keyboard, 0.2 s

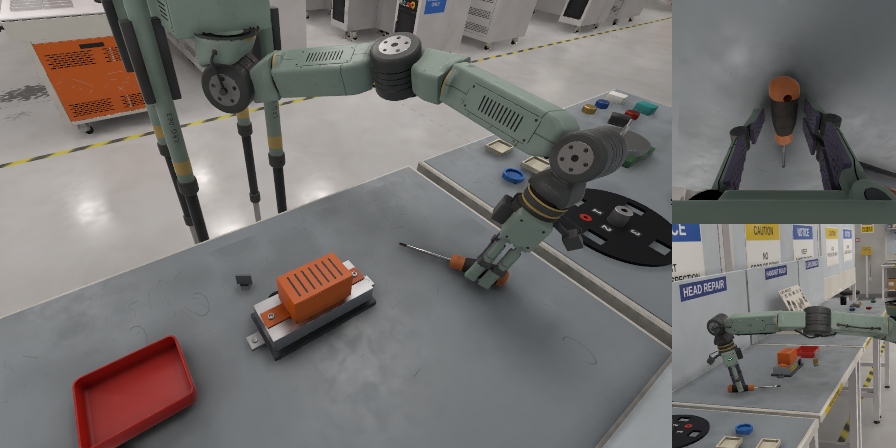R 287 469 418, -23 97 6, -46 -5 -89, 50. Base. Camera 499, 3 67 74, 100 -4 0

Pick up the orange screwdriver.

> f3
